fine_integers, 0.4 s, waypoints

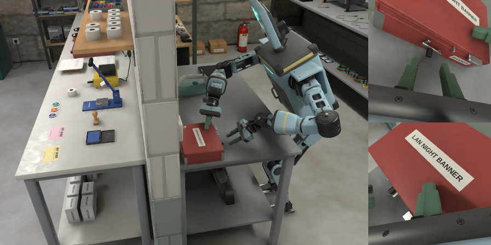R 597 221 86, 36 61 -71, 86 -50 1, 0. L 490 312 57, 71 -28 -65, 1 -91 41, 37. Base. Camera 956 1685 1074, -13 -83 -53, -98 17 -2
59675,22078,8596,-22519,-12971,-9422,0,48992,31161,5724,25405,2364,10540,3714,0,0,0

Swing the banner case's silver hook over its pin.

59656,22075,7710,-22524,-12971,-9427,0,48926,31549,5491,25273,2413,10483,3714,0,2,0
